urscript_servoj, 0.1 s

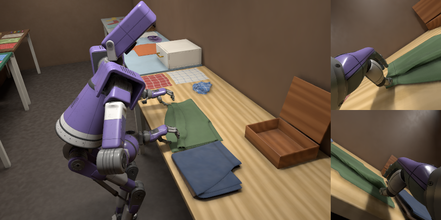R joints -5 58 -46 140 -83 -66 102, 309 -182 48, 72 0 -70, 70 0 72, 37, tips 15 21 124, 21 73 125, 4 73 125, -13 73 121. L joints 27 67 -50 136 -44 -60 96, 426 212 46, 61 -1 -79, -79 2 -61, 37, tips 15 -21 124, 21 -73 125, 4 -73 125, -13 -73 122. Torso joints 385. Base. Camera -20 -1213 820, 24 84 -49, 95 -31 -5
servoj([-0.0814, 1.0162, -0.7975, 2.4509, -1.4463, -1.1569, 1.7768]) # right
rq_move(157) # right
set_thumb([0.015, 0.021, 0.124]) # right
set_index([0.021, 0.073, 0.125]) # right
set_middle([0.004, 0.073, 0.125]) # right
set_ring([-0.013, 0.073, 0.121]) # right
servoj([0.4769, 1.1643, -0.8702, 2.3792, -0.7721, -1.0538, 1.6718]) # left
rq_move(158) # left
set_thumb([0.015, -0.021, 0.124]) # left
set_index([0.021, -0.073, 0.125]) # left
set_middle([0.004, -0.073, 0.125]) # left
set_ring([-0.013, -0.073, 0.122]) # left
set_torso([0.385])
set_base([0.000, 0.000, 0.0000])

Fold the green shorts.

servoj([-0.0024, 1.0355, -0.7539, 2.4609, -1.3110, -1.0788, 1.7294]) # right
rq_move(92) # right
set_thumb([0.015, 0.006, 0.124]) # right
set_index([0.021, 0.087, 0.125]) # right
set_middle([0.004, 0.087, 0.125]) # right
set_ring([-0.013, 0.087, 0.122]) # right
servoj([0.5342, 1.2022, -0.8581, 2.3884, -0.6666, -0.9692, 1.6268]) # left
rq_move(94) # left
set_thumb([0.015, -0.007, 0.124]) # left
set_index([0.021, -0.087, 0.125]) # left
set_middle([0.004, -0.087, 0.125]) # left
set_ring([-0.013, -0.086, 0.122]) # left
